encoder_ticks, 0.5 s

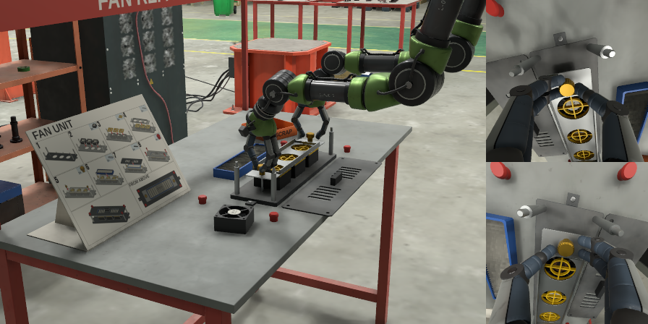R joints -4 8 80 11 -50 163, 581 -172 89, 0 0 -100, -96 -29 0, 33, tips 0 -26 146, 12 24 147, -12 24 147. L joints -4 9 80 11 -50 162, 583 173 88, -1 -1 -100, 96 -29 -1, 14, tips 0 18 144, 12 -12 145, -12 -14 146. Torso joints 836. Base. Camera -130 1616 647, 45 -84 -32, -88 -47 -1
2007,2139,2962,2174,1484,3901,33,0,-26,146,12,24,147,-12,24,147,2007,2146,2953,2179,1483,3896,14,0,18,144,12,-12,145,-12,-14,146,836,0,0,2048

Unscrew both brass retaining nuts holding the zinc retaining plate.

2005,2136,2966,2164,1490,3913,25,0,-17,146,12,19,147,-12,18,147,2001,2139,2964,2165,1486,3907,0,0,6,140,12,-5,142,-12,-3,142,836,0,0,2048
